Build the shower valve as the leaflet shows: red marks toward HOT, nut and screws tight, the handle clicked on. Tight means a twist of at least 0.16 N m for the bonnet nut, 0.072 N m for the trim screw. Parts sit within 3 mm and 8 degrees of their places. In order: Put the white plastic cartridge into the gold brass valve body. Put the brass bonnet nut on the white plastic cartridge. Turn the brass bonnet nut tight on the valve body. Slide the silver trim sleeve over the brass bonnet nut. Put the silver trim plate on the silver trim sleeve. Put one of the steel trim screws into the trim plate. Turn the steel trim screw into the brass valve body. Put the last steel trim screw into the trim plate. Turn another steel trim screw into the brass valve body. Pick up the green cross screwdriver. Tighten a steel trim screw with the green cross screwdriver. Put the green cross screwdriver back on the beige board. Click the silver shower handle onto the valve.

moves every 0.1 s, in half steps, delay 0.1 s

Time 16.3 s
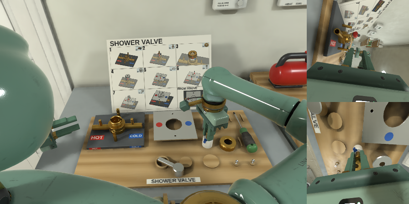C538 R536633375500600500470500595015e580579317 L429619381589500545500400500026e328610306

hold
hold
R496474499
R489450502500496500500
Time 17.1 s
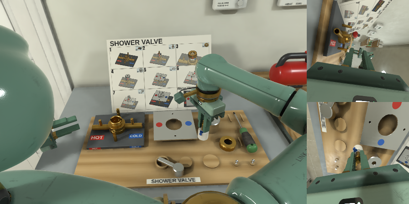C538 R530623376500600500454500589015e577575322 L429619381589500545500400500026e329610306

R425484519500434500500
R427488517500434500500
R424488518500434500500
R424488518500436500500
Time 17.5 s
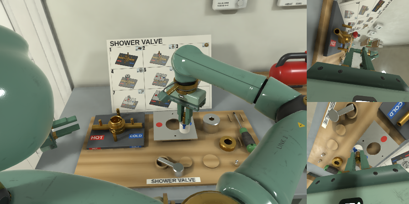C538 R514620380501600500418501557015e568575333 L429619381589500545500400500026e329610306

R424488518502436501500
R425490519502436501500
R425490519500436500500
R424488518500434500500
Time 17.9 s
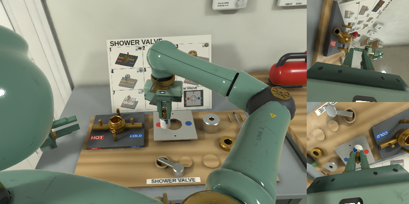C538 R499617384501600500401501514015e556576343 L429619381589500545500400500026e329610306

R424488518502434501500
R424488518502436501500e430520530
R425488519500436500500
R424490518500436500500
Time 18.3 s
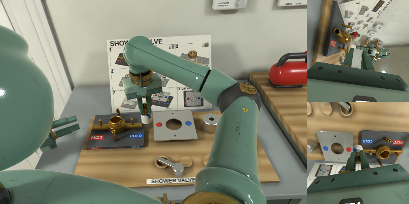C538 R483615388501600501406501466015e541579350 L429619381589500545500400500026e329610306

R424490518502436501500
R425490519502436501500
R430496517502438501500
R434502515502442501500e431506505
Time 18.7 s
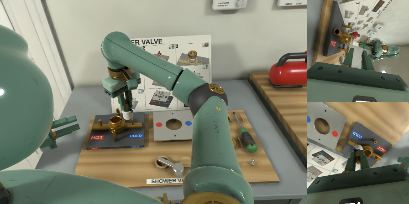C538 R467613392501600501431501427015e525581354 L429619381589500545500400500026e329610306

R452508511502460501500
R472510507503480500500
R490510503
hold
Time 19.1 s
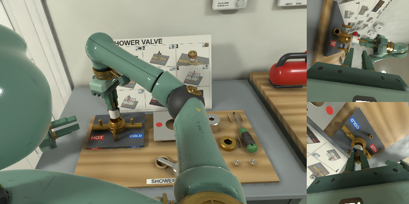C538 R457615395500600501456501410015e513583355 L429619381589500545500400500026e329610306

hold
hold
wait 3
R500496500
hold
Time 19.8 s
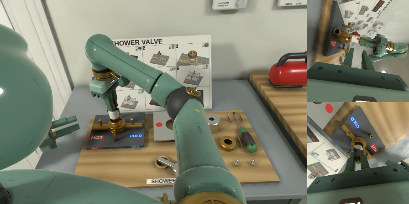C538 R456616395500600502457502410015e513583355 L429619381589500545500400500026e329610306

hold
R501500498
hold
R503500492
R505504486499500502500
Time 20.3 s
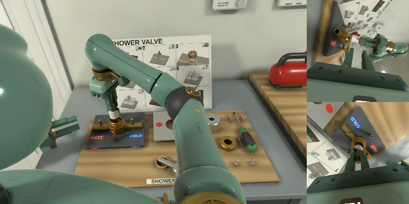C538 R456616395500600502457502410015e513583355 L429619381589500545500400500026e329610306

R506520489
R502536497
R500540500
R498534499
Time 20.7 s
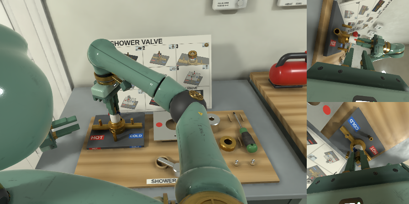C538 R457620394499600501457501410015e515587354 L429619381589500545500400500026e329610306

R500526497
R500520497
hold
R500504497
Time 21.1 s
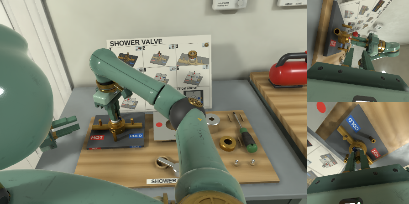C538 R457626394500600502457501410015e515591354 L429619381589500545500400500026e329610306

hold
R500504497500500500500
R500504497500500500517
R500502497
R500498500
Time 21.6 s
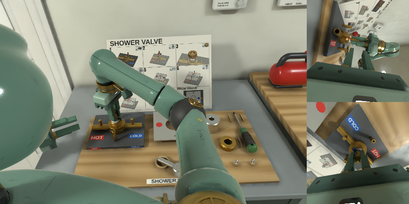C538 R457626394499600502456501410031e515592354 L429619381589500545500400500026e329610306

hold
hold
hold
R510474497500502500500
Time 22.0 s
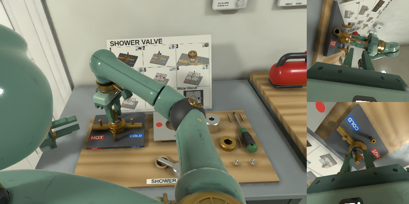C538 R457626394499600502457501410032e515592354 L429619381589500545500400500026e329610306

R522452494500508500540
R557456488500530500500
R590476480500552500500
R610494478500564500500
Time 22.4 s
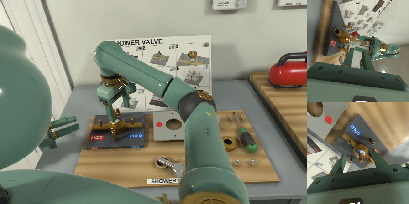C538 R465619392500600502444502417072e521586354 L429619381589500545500400500026e329610306

R611506476497566500500
R611512476497568500500
R609514475498566499500
R611514473498566499500
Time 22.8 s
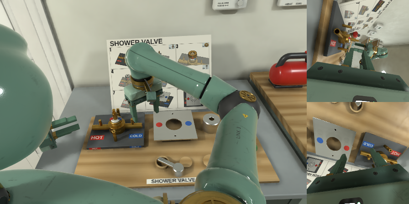C538 R487620387500600502412501452072e544583349 L429619381589500545500400500026e329610306

R612514475497568500500
R611514476497566500500
R611514476498566499500
R611514476498566499500
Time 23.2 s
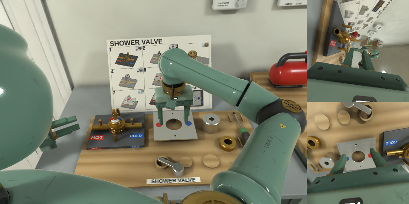C538 R510623383500600501400500498072e563581337 L429619381589500545500400500026e329610306

R612514475500566500500
R609514475500566500500
R609514475498566499500
R605520477498566499500
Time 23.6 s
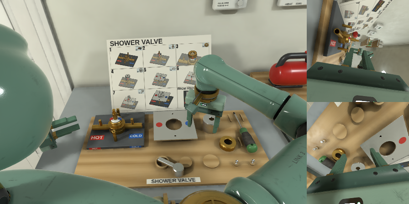C538 R534626378500600501411500545072e577580322 L429619381589500545500400500026e329610306

R599532479500562500500
R573544483500546500500
R543546490500526500500
R519532495498512499500
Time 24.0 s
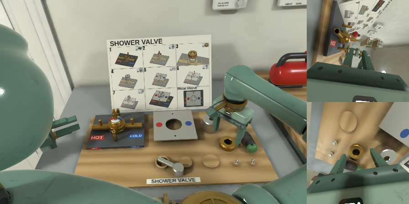C538 R551634374499600500434500575072e584581310 L429619381589500545500400500026e329610306

hold
R500500500501500498500
hold
hold
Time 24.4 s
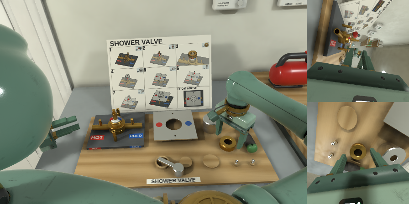C538 R553637374500600500437500578072e584582309 L429619381589500545500400500026e329610306

R498514499
R498526499
R498528499
R498522499
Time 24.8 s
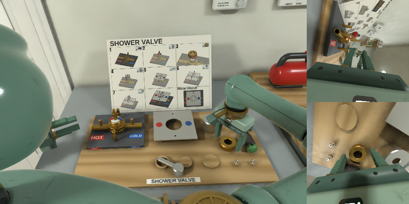C538 R553640374500600500437500578072e584583309 L429619381589500545500400500026e329610306

R498512499
hold
hold
R500498500500500500460
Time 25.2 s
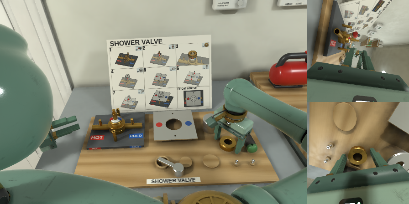C538 R553643374500600500437500578072e584584309 L429619381589500545500400500026e329610306

R500498500500500500460
R498500499500500500460
R498500499500500500490
R498500499500500500490
R501500498500500500490
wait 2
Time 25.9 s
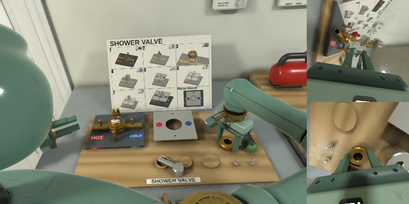C538 R553643374500600500437500578053e584584309 L429619381589500545500400500026e329610306

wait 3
R483478502500492500500
R462458507500482500500
R434448515500464500500
R410452520500446500500
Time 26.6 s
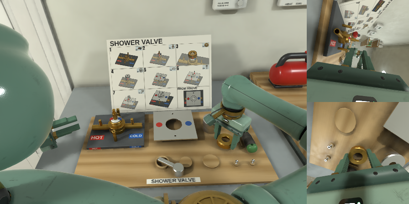C538 R549639375500600500432500574053e583583310 L429619381589500545500400500026e329610306

R395456523500438500500
R393462522500438500500
R392464523500438500500
R393466522499438502500
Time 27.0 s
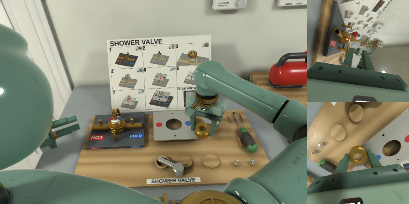C538 R529630379501600500408501540053e575583324 L429619381589500545500400500026e329610306

R390464522499436502500
R393466522500438500500
R393466522500438500500
R394466520502438501500
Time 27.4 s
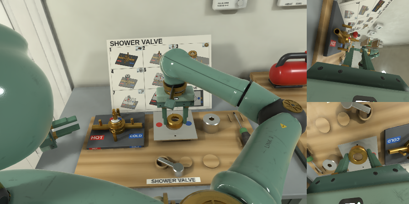C538 R506623384501600499400501494053e561581339 L429619381589500545500400500026e329610306

R391464521502438501500
R391464521502438501500
R393464522502438501500
R393468522502438501500
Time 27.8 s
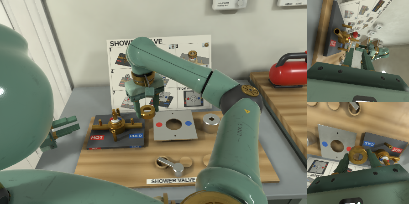C538 R483616388501600500413501451053e542578350 L429619381589500545500400500026e329610306

R392478523502438501500
R396496521503440500500
R428532513503452500500
R464562505502468501500
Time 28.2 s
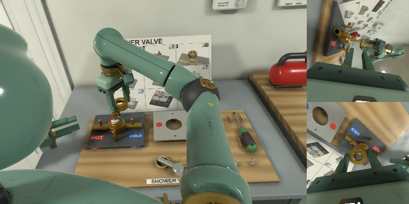C538 R464611392501600500439501421053e519578355 L429619381589500545500400500026e329610306

R493562502502484501500e489564494
R502542501
R501520498
hold
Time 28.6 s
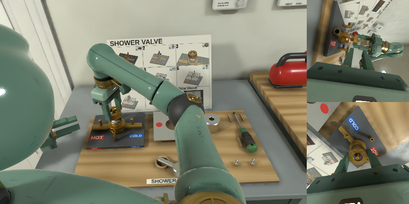C538 R456623394501600501457502410053e514589354 L429619381589500545500400500026e329610306

R503500500
hold
hold
R503500500
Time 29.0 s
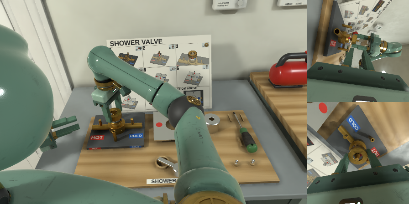C538 R456624394501600502456502410053e514590354 L429619381589500545500400500026e329610306

R504504501499500502500
R504514501
R503522500
R500522497
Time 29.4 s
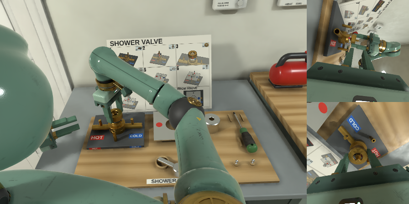C538 R457625394500600501456501410053e514591354 L429619381589500545500400500026e329610306

R498518499
R500510500
hold
hold
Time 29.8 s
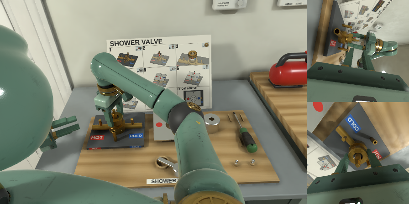C538 R457629394500600501456501410053e514594353 L429619381589500545500400500026e329610306

R503502500503542500500
R503502500502586501500
R502502501502606501500
R502502501500608500500
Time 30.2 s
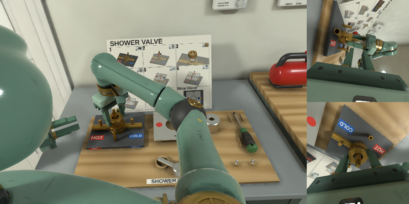C538 R457629394500600501432501426053e515592354 L429619381589500545500400500026e329610306

R502502501502610501500
R503502500502608501500
R504502501502608501500
R504502501502608501500
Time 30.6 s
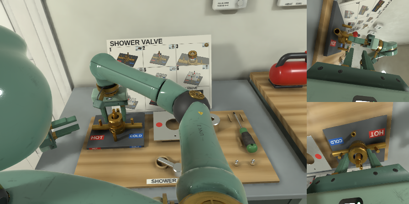C538 R457629394500600501400500504053e517586355 L429619381589500545500400500026e329610306

R504502501502608501500
R504502501502608501500
R504502501502608501500
R506502499502608501500
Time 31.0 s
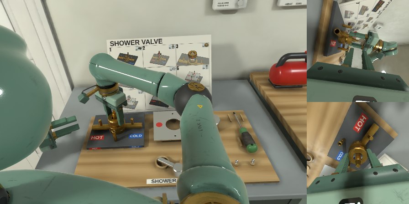C538 R456629394500600501432499573053e518580355 L429619381589500545500400500026e329610306

R506502499502608501500
R506502499502608501500
R506502499502608501500
R506502499503608500500
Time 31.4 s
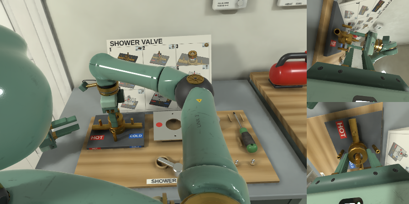C538 R456629394499600501503499600053e518575355 L429619381589500545500400500026e329610306

R507502498501608498500
R507502498500608500500
R507502498500608500500
R507502498500608500500
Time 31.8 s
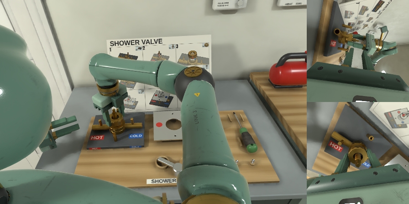C538 R456629394499600502572499569053e518569355 L429619381589500545500400500026e329610306

R505502496500606500500
R505502496500608500500
R505502496500608500500
R505500496500606500500
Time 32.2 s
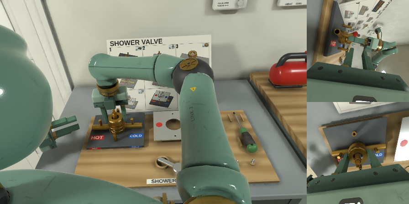C538 R457629394500600502600500499053e517563354 L429619381589500545500400500026e329610306

R505500496502608501500
R505500496502600501500
R505500496502564501500
R505500496500526500500
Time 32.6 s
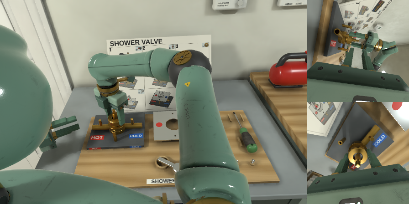C538 R457629394500600501575501433053e514558353 L429619381589500545500400500026e329610306

hold
hold
R504502498500500500514
R505502496500500500509
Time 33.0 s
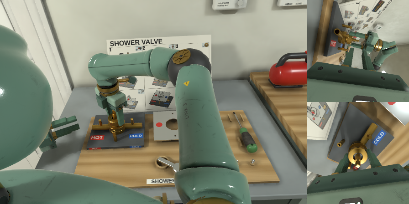C538 R457629394500600501571501430058e514557353 L429619381589500545500400500026e329610306

R502500497500492500500
R498498499500456500500
R498498499498414499500
R498498499498392499500
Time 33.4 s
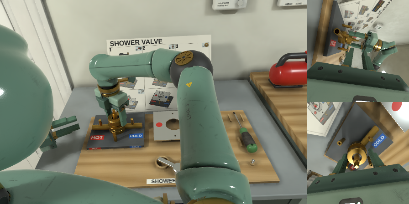C538 R457630394500600501584501446062e515558353 L429619381589500545500400500026e329610306

R500500500500388500500
R501500498500390500500
R501500498498388499500e505524504
R500500500500390497500
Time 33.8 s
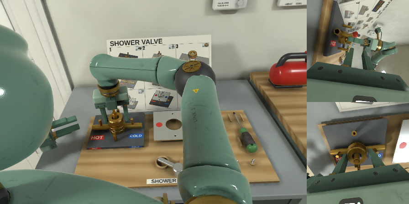C538 R457630394500600502599500514062e518565354 L429619381589500545500400500026e329610306

R498500499500388497500
R500500497498390499500
R501498498498388499500
R500498500498388499500
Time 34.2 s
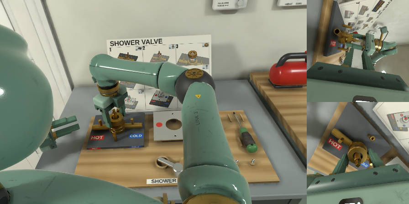C538 R457630394500600501558499581062e518571355 L429619381589500545500400500026e329610306

R500500500500390500500
R500500500500388500500
R501500498500390497500
R498500499500390497500
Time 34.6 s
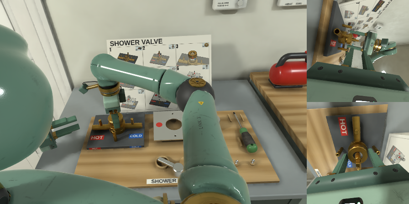C538 R457629394500600501471499596062e519577355 L429619381589500545500400500026e329610306

R498500499498388499500
R500500500500388500500
R501498498500388500500
R501498498500388497500
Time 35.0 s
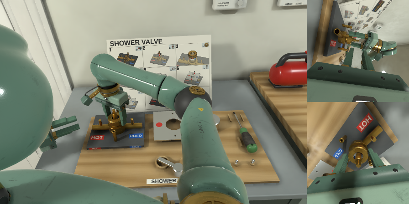C538 R457630394500600501411499545062e518583355 L429619381589500545500400500026e329610306

R498500499500390497500
R498500499498390499500
R501500498498390499500
R501498498500388500500
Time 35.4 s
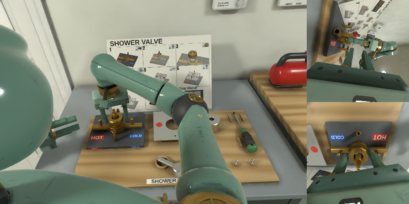C538 R457630394500600501406501466062e516589354 L429619381589500545500400500026e329610306

R500498500500396500500
R500500500500434500500
R498500499500474500500
hold
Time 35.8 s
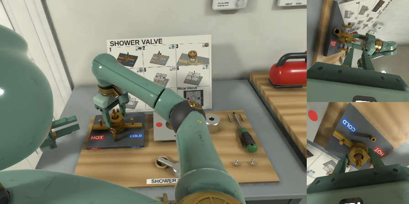C538 R457630394500600501440501420062e515593353 L429619381589500545500400500026e329610306

hold
R501500498500502500460
R501500498500502500460
R501498498500500500460
R502498501501500498490
